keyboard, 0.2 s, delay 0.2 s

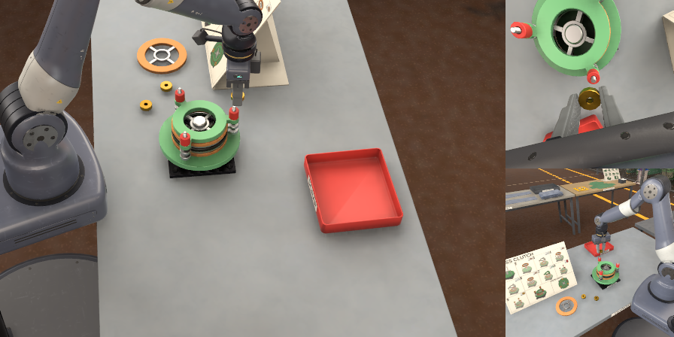R 31 1289 1276, 1 100 0, 2 0 100, 28. Base. Camera 2277, 4 77 64, 100 -5 0

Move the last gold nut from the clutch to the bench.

> d14 f13 s19 e19 x28
